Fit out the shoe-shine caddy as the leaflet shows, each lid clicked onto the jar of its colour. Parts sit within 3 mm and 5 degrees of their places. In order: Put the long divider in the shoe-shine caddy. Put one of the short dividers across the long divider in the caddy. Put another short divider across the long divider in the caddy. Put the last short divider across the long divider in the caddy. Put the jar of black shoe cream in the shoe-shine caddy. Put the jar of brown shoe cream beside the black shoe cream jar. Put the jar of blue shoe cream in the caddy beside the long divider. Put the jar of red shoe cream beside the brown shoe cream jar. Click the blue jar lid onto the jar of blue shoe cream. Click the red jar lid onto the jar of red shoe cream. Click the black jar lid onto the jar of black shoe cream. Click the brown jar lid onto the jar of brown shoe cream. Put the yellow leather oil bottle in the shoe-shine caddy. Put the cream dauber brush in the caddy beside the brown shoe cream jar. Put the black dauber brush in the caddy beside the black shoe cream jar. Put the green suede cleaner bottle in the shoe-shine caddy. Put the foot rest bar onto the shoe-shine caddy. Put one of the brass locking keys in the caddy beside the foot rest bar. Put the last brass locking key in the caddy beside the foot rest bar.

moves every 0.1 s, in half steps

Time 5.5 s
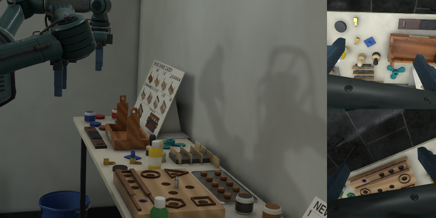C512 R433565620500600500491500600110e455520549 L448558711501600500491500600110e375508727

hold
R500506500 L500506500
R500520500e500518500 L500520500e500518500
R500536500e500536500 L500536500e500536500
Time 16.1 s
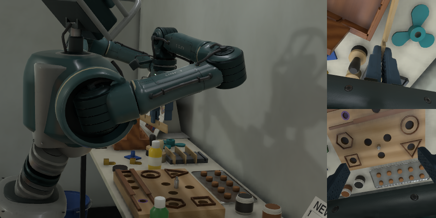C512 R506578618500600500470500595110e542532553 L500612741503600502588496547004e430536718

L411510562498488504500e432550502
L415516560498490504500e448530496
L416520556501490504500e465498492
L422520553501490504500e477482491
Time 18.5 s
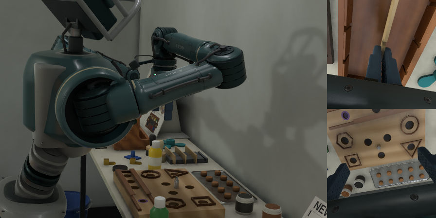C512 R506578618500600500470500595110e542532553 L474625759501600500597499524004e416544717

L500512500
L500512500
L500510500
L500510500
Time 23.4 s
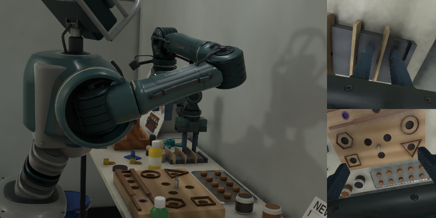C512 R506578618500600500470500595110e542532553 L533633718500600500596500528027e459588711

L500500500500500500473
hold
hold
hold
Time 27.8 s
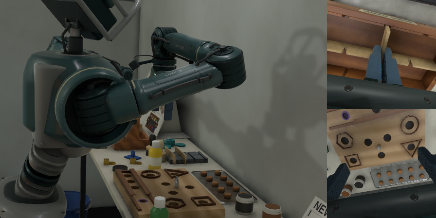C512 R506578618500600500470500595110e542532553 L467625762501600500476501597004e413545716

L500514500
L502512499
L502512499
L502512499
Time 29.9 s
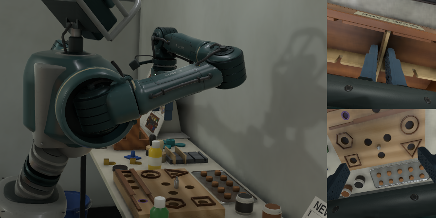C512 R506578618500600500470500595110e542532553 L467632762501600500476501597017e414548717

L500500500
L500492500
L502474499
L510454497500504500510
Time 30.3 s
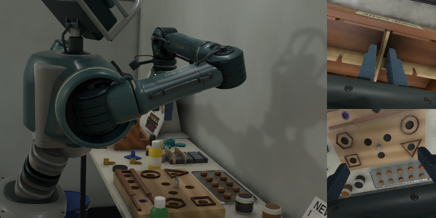C512 R506578618500600500470500595110e542532553 L467630762501600500476501597017e414547717

L531442493500514500500
L554444487500526500500
L581460475500542500500
L596476463498554501500
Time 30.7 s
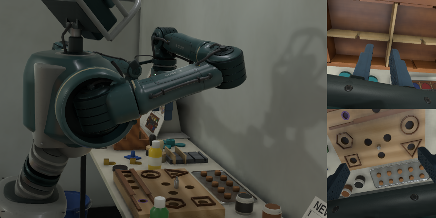C512 R506578618500600500470500595110e542532553 L475619760501600500489500599027e416551718

L597488449498560501500
L593492437500564500500
L587494426500568500500
L582496423500568500500
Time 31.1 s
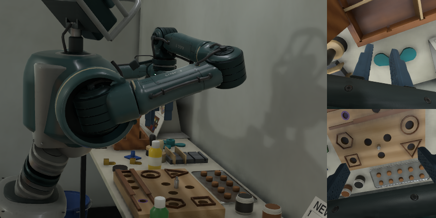C512 R506578618500600500470500595110e542532553 L497616747500600500540500592027e427570719

L577500421499566498500
L573500419499566498500
L571502416500568500500
L566506417500566500500
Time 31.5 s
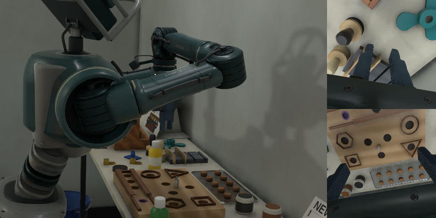C512 R506578618500600500470500595110e542532553 L513616730500600500579500562027e440579718

L563516422500560500500
L552524437500550500500
L532532461499532498500
L514528483499514498500
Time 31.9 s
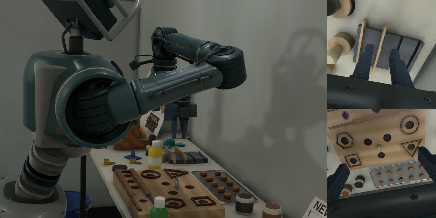C512 R506578618500600500470500595110e542532553 L523620716500600500595500530027e450584715

L503518495
L502506499500500500500
hold
hold
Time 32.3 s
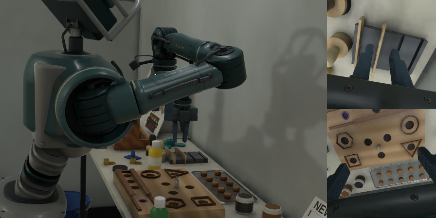C512 R506578618500600500470500595110e542532553 L524623716500600500596500528027e450585715

L499512496
L498526494
L498534494
L499536498
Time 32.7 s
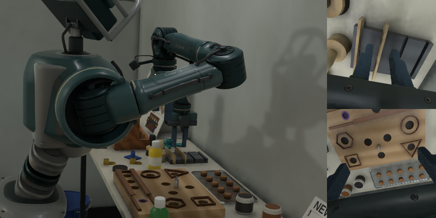C512 R506578618500600500470500595110e542532553 L524628715500600500596500529027e450586714

L499534498
L500528500
L500516500
hold
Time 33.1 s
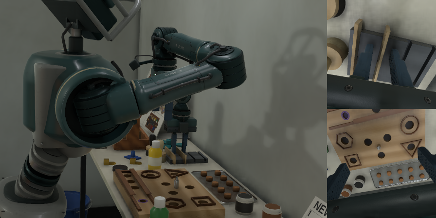C512 R506578618500600500470500595110e542532553 L524633715500600500596500529027e449588714

hold
L500498500500500500473
hold
hold
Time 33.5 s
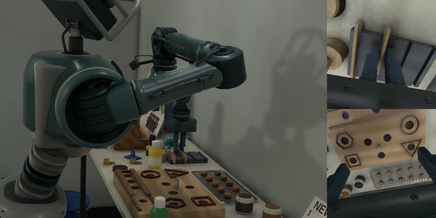C512 R506578618500600500470500595110e542532553 L524633715500600500596500529008e449588714

hold
hold
hold
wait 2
L498484501
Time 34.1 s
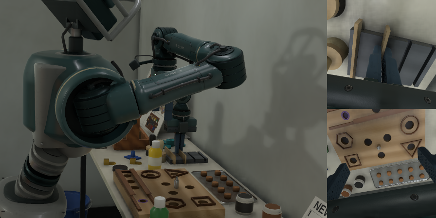C512 R506578618500600500470500595110e542532553 L524633715500600500596500529004e449588714

L497466505500494500500
L487446521500478500500
L473434540500460500500
L460430556500444500500
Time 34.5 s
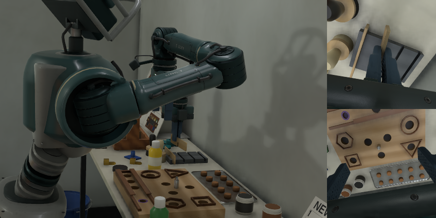C512 R506578618500600500470500595110e542532553 L520621721501600500588500547004e447584715

L451432561501436502500e464454519
L441440561501432502500e450442521
L432448559500432500500e439444517
L422460553500432500500e428448510
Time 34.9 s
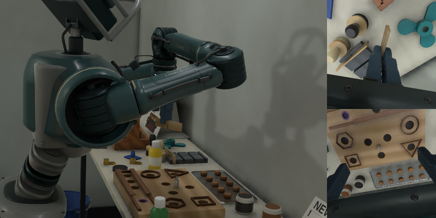C512 R506578618500600500470500595110e542532553 L507609733500600500555500584004e437573719

L415470551500432500500e421440505
L407480548500434500500e409418497
L401486543500434500500e406392489
L397498538501436502500
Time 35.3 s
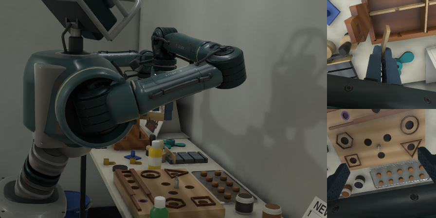C512 R506578618500600500470500595110e542532553 L487605743500600500509500600004e418556719

L401516534500440500500
L419542528500452500500
L440560521500466500500
L468564511500482500500
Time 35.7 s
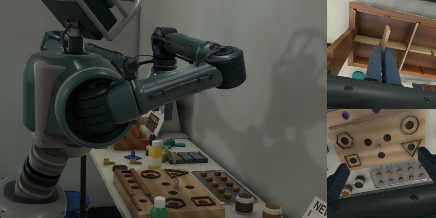C512 R506578618500600500470500595110e542532553 L471615748500600500478500597004e408540713

L487552506501492502500
L496530501
hold
L500500500
hold
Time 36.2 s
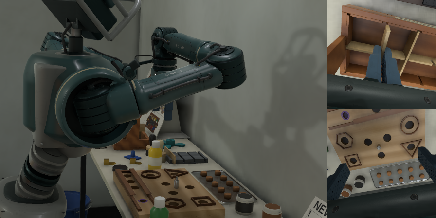C512 R506578618500600500470500595110e542532553 L471620748499600500476500597004e408541714

hold
L502502499499500498500
L502506499
L500510497
L500510497500500497500
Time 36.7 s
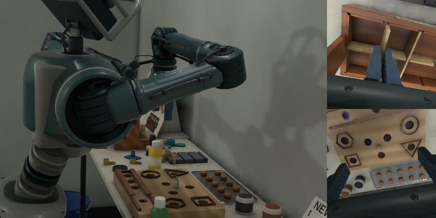C512 R506578618500600500470500595110e542532553 L471621748500600500476500597004e409541714

L500510497
L502510499
L502512499
L500512500
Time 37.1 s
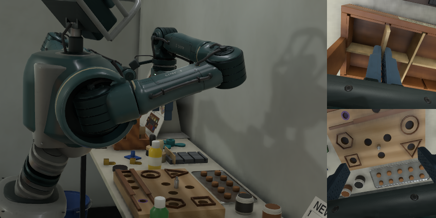C512 R506578618500600500470500595110e542532553 L471624747501600500476501597004e409541714

L498510501
L500510500
L501512502
L500512500
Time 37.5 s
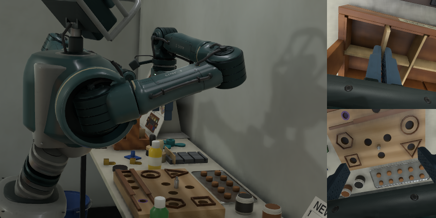C512 R506578618500600500470500595110e542532553 L471626747501600500476501597004e409542714

L500512500
L502512499
L500512500
L500510500
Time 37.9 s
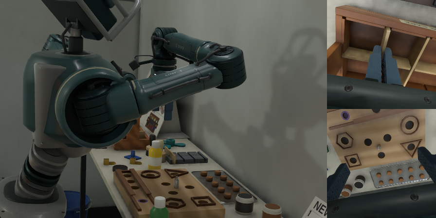C512 R506578618500600500470500595110e542532553 L471628747501600500476501597004e410543715

L500512500
L500510500
L502510499
L502510499
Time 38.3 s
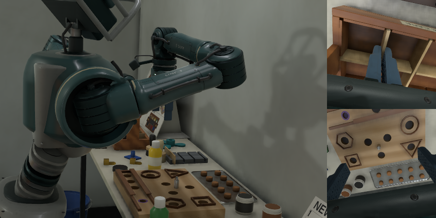C512 R506578618500600500470500595110e542532553 L471630747501600500476501597004e410544715

L500510500
L500510500
hold
hold
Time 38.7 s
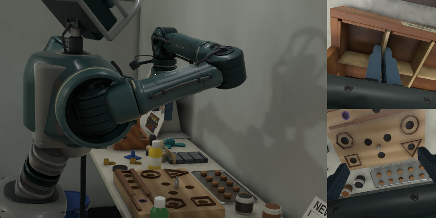C512 R506578618500600500470500595110e542532553 L471632747501600500476501597004e411545715

hold
L500500500
hold
hold
hold
L500502500500500500513
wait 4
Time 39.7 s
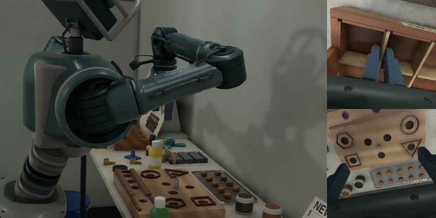C512 R506578618500600500470500595110e542532553 L471632747501600500476501597014e410545715

hold
hold
hold
L501492502
L501474502
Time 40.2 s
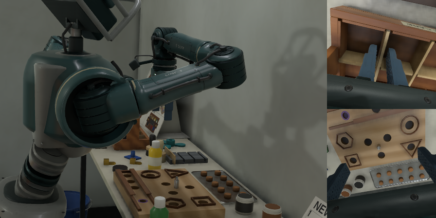C512 R506578618500600500470500595110e542532553 L471631748501600500476501597017e410545715

L502454499
L502436499
L504430499500502500500
L514434501499506498500
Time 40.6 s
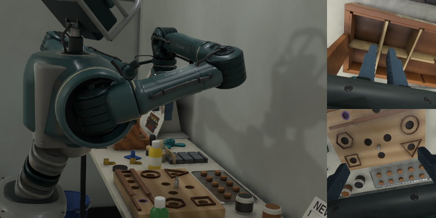C512 R506578618500600500470500595110e542532553 L472618747501600500477500597017e408540714

L534448501496514498510
L565466501493528501500
L591484500490540500500
L604498500490544500500
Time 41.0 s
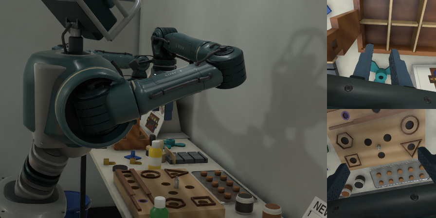C512 R506578618500600500470500595110e542532553 L486611748501600494499506600027e415552718

L603504493488548502500
L596508478487556503500
L583508463488562505500e607552495
L563510448488562505500e576516495
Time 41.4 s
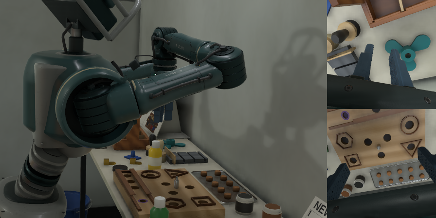C512 R506578618500600500470500595110e542532553 L503612744496599486533514593027e439574719

L545512438489562506500e551500497
L528514430489562509500e537494498
L522514425489562509500e530490499
L519514425490562510500e532486497
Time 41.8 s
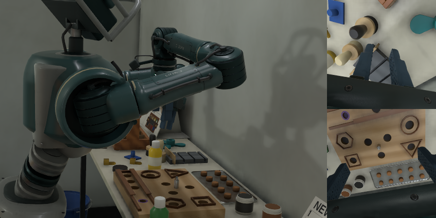C512 R506578618500600500470500595110e542533553 L510614729483597483570523568027e448573719

L517516426490560510500e534480498
L515520430493558511500e537486495
L513520443495550509500e533492493
L508522462498532507500e526498494
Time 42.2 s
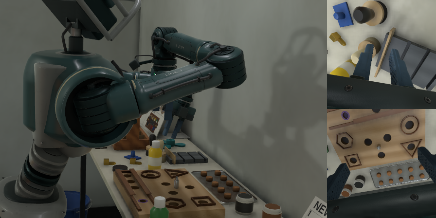C512 R506578618500600500470500595110e542532553 L514619714469594490590533530027e455570718

L503520482498514504500e513500497
L501510494498504501500e500498500
hold
hold
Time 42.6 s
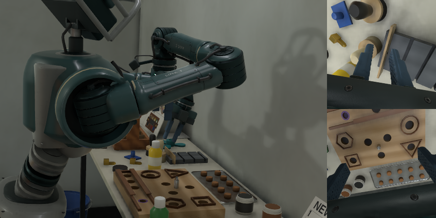C512 R506578618500600500470500595110e542532553 L514621713467594490590534526027e457570717

hold
L500514497
L501528494
L501534494
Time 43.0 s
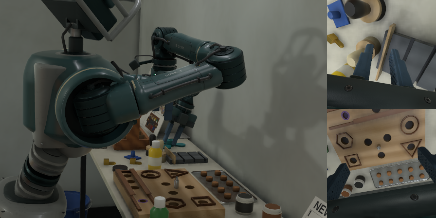C512 R506578618500600500470500595110e542532553 L514624712467594490590534527027e457571717

L500534497500498500500
L500534500
L500532500502500496487
L503522500504500486500
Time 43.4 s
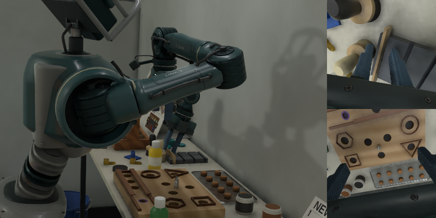C512 R506578618500600500470500595110e542532553 L514631712469595491591532527022e457573717

L504512502508500475500
L507506502510500468500
L507504502509500467500
L507504502509500470500
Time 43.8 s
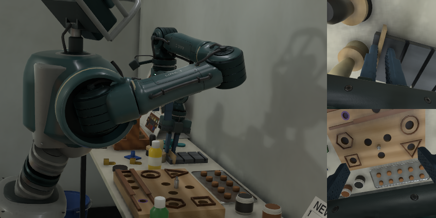C512 R506578618500600500470500595110e542532553 L516632712491600497595510529014e447572719

L506504501507500474500
L503502500503500485500
hold
hold
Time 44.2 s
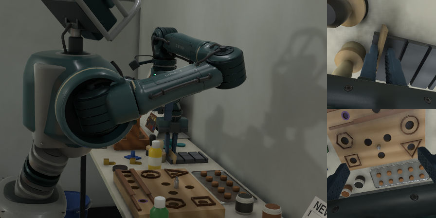C512 R506578618500600500470500595110e542532553 L516633712500600500596500529014e441570720

L503502500500500500486
hold
hold
L500500500
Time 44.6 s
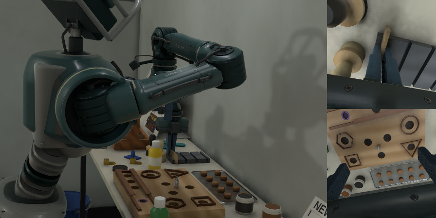C512 R506578618500600500470500595110e542532553 L516633712500600500596500529004e442570720

hold
hold
L500484503
L498466507502496499500
L490452526502484499500
